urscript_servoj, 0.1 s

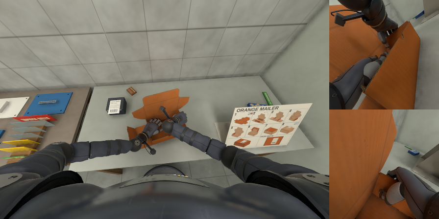R joints 22 12 -65 81 -25 -88 133, 509 -90 47, 42 9 -90, 46 -88 13, 21, tips 17 35 121, 21 73 125, 4 70 124, -12 68 121, -27 83 109. L joints 28 34 -92 86 -61 -34 112, 435 49 5, 40 -24 -89, -73 51 -46, 0, tips 64 -96 80, 23 -81 105, 4 -84 111, -13 -78 106, -32 -69 91. Torso joints 849. Base. Head 0 58. Camera 118 -1 766, 53 0 -85, 0 -100 0
servoj([0.3846, 0.2071, -1.1287, 1.4115, -0.4299, -1.5398, 2.3134]) # right
rq_move(198) # right
set_thumb([0.017, 0.035, 0.121]) # right
set_index([0.021, 0.073, 0.125]) # right
set_middle([0.004, 0.070, 0.124]) # right
set_ring([-0.012, 0.068, 0.121]) # right
set_little([-0.027, 0.083, 0.109]) # right
servoj([0.4887, 0.5926, -1.6059, 1.5016, -1.0578, -0.5996, 1.9464]) # left
rq_move(255) # left
set_thumb([0.064, -0.096, 0.080]) # left
set_index([0.023, -0.081, 0.105]) # left
set_middle([0.004, -0.084, 0.111]) # left
set_ring([-0.013, -0.078, 0.106]) # left
set_little([-0.032, -0.069, 0.091]) # left
set_torso([0.849])
set_base([0.000, 0.000, 0.0000])
set_head([-0.0015, 1.0111])

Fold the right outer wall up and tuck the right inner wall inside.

servoj([0.3852, 0.2062, -1.1293, 1.4117, -0.4290, -1.5387, 2.3117]) # right
rq_move(245) # right
set_thumb([0.017, 0.047, 0.117]) # right
set_index([0.020, 0.052, 0.120]) # right
set_middle([0.004, 0.058, 0.122]) # right
set_ring([-0.012, 0.065, 0.120]) # right
servoj([0.4829, 0.5901, -1.6025, 1.4869, -1.0890, -0.5914, 1.9809]) # left
set_thumb([0.065, -0.096, 0.079]) # left
set_base([0.000, 0.000, 0.0001])
